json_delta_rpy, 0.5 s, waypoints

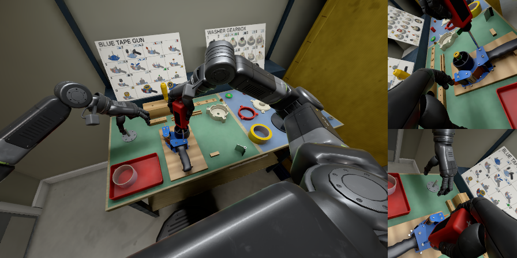R 396 -118 242, -3 4 -100, 80 59 0, 35, tips 19 21 124, 23 72 125, 3 69 125, -10 43 56, -22 42 51. L 480 58 157, 0 0 -100, -20 98 0, 84, tips 15 3 124, 23 -96 125, 6 -97 125, -10 -40 66, -22 -39 59. Base. Head -22 51. Camera 67 -29 578, 58 -24 -78, -38 -93 0

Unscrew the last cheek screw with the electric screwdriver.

{"right": {"position": {"x": -2.6, "y": 0.7, "z": -18.2}, "rotation": {"roll": -0.6, "pitch": -0.2, "yaw": -1.4}, "grip": 0.20, "thumb": {"thumb_x": 1.4, "thumb_y": 49.9, "thumb_z": -24.0}, "index": {"index_x": -1.7, "index_y": -27.0, "index_z": -9.2}, "middle": {"middle_x": 2.0, "middle_y": -23.6, "middle_z": -10.1}, "ring": {"ring_x": -0.2, "ring_y": 0.2, "ring_z": -0.3}, "little": {"little_x": 0.4, "little_y": 0.0, "little_z": 0.1}}, "left": {"position": {"x": 0.1, "y": 0.5, "z": -0.4}, "rotation": {"roll": 0.1, "pitch": 0.2, "yaw": 0.5}, "grip": 0.87, "middle": {"middle_x": 0.0, "middle_y": 0.6, "middle_z": 0.0}, "ring": {"ring_x": -0.1, "ring_y": -0.2, "ring_z": -0.4}, "little": {"little_x": 0.3, "little_y": 0.0, "little_z": 0.0}}, "base": {"forward": 0.2, "left": 0.4, "turn_left": 0.0}}
